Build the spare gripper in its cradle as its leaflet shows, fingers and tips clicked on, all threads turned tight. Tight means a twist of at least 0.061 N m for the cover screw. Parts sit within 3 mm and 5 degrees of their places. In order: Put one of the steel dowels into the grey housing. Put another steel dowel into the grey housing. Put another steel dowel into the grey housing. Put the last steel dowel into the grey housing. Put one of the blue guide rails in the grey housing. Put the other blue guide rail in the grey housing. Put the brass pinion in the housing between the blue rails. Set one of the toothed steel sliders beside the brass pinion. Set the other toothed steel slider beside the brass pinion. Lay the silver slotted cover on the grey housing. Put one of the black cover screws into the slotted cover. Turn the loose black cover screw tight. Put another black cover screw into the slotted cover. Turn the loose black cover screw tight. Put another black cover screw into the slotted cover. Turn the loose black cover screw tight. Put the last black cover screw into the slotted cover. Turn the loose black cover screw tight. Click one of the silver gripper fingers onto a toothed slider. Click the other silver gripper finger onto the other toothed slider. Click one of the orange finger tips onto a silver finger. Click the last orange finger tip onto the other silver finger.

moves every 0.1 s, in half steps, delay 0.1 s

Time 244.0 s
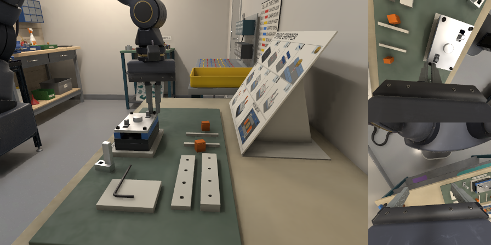C520 R405489302500600500531500595110e334422270 L479548394500600500400500500007e428430405

L507498498499624499500
L505498497500624500500
L504498496501624499500
L502498494500624500500
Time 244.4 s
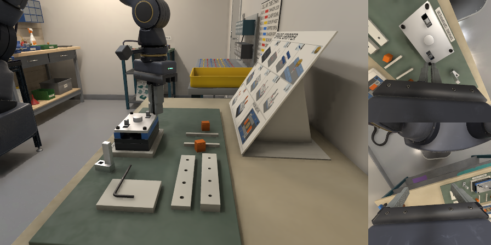C520 R405489302500600500531500595110e334422270 L481548393500600500436500577007e429432411

L501498493500624500500e506512532
L500498494500614500510
L498498496500576500506
L499498499500532500500
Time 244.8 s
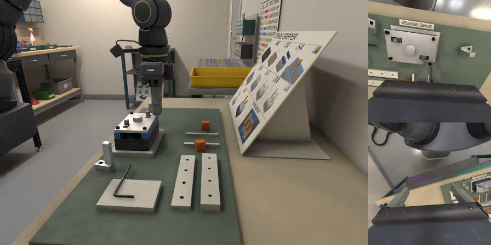C520 R405489302500600500531500595110e334421270 L481548392500600500513500599007e430435416

hold
L497498500500492500500
L497498503500450500500
L498498506500406500500
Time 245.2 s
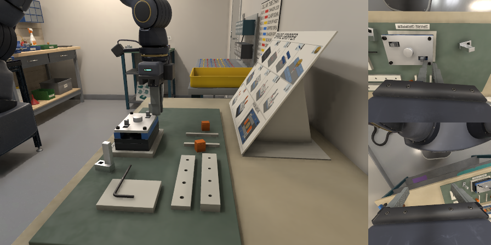C520 R405489302500600500531500595110e334421270 L481548392500600500507500600013e430435416

L496500507500382500500
L496500507501378499500
L493498507501378499500
L492498506500378500500
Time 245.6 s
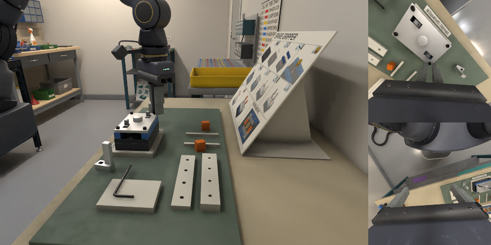C520 R405489302500600500531500595110e334421270 L481548394500600501437499578013e430433412

L489498503499376499500
L490500502500374500500e494492473
L490498499500378500500
L490498499500384500487
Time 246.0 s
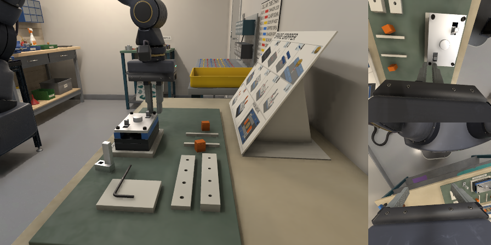C520 R405489302500600500531500595110e334422270 L479548394500600500400500491013e428431405

L493498499500424500500
hold
hold
hold
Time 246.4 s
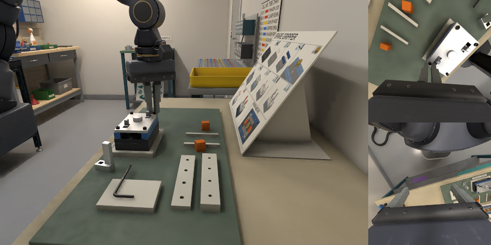C520 R405489302500600500531500595110e334421270 L478548394500600500409500459007e428430402

L499498501501500499500
L499498501501508499500
L501498501500548500500
L506498502500592500500
L507500501500620500500
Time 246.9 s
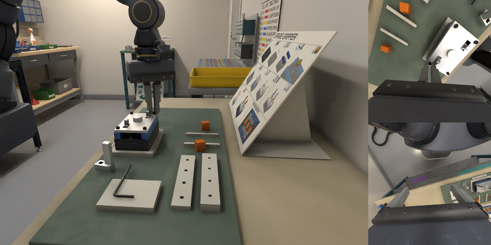C520 R405489302500600500531500595110e334421270 L479548394500600500405500470007e428430403

L507500498500622500500
L507500498500622500500
L505500497500622500500
L504500496500622500500
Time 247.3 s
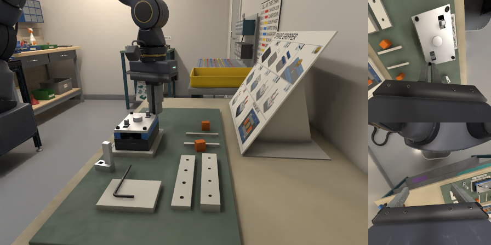C520 R405489302500600500531500595110e334421270 L480548394500600501415500553007e429432409

L502500494500624500500e506512535
L501500493500622500500
L500498494500614500510
L498498496500574500506
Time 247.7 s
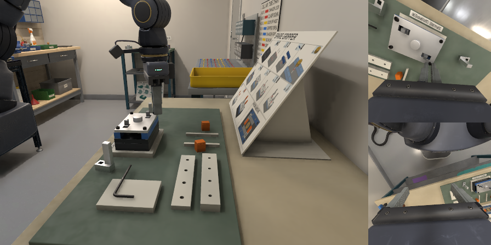C520 R405489302500600500531500595110e334421270 L481548392500600500486500599007e430434415

hold
L499498501500506500500
hold
hold
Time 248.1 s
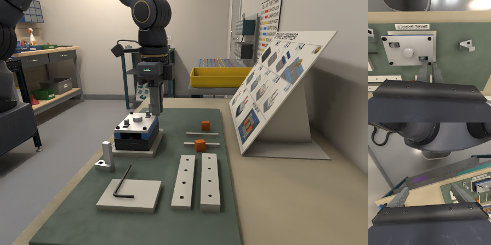C520 R405489302500600500531500595110e334421270 L481548392500600500519500598017e430435417

hold
hold
hold
L497500503500450500500
L498500506500402500500
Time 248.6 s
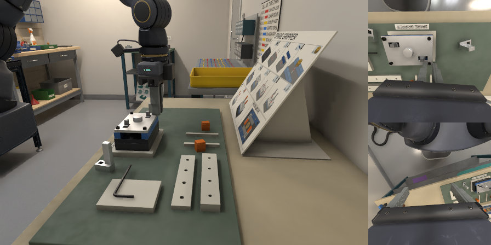C520 R405489302500600500531500595110e334421270 L481548392500600500517500598013e430435417

L496498507500376500500
L496498507500376500500
L493498507500376500500
L492498506500376500500
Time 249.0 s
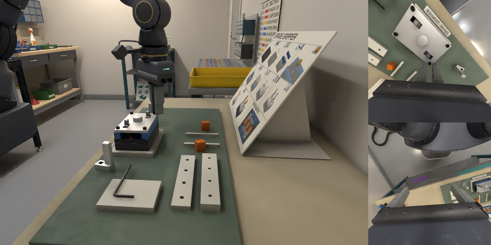C520 R405489302500600500531500595110e334421270 L481548394500600500437500578013e430433412

L490498505501378499500
L490498502501376499500
L490500499500374500500e494492473
L490498499499386499487
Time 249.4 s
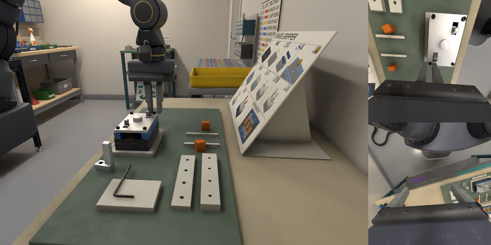C520 R405489302500600500531500595110e334421270 L479548394500600500400500502013e429431406

L493498499500426500500
L496498499500470500500
hold
hold
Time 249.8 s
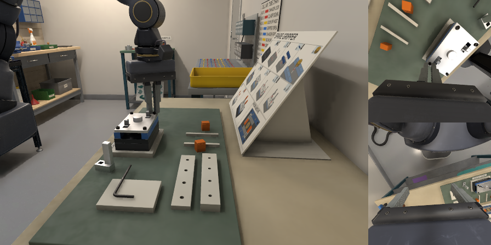C520 R405489302500600500531500595110e334421270 L478548394500600500409500458007e428430402

hold
L499500501501510499500
L503500503501550499500
L506500502500594500500
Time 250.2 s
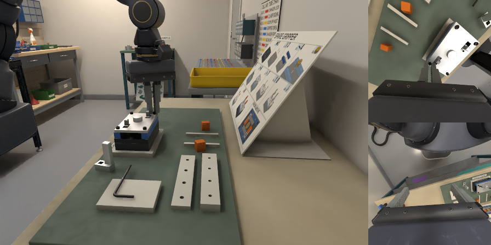C520 R405489302500600500531500595110e334421270 L479548394500600500404500471007e428430403

L507500501500616500500
L507500501500622500500
L507500498500624500500
L505500497500624500500
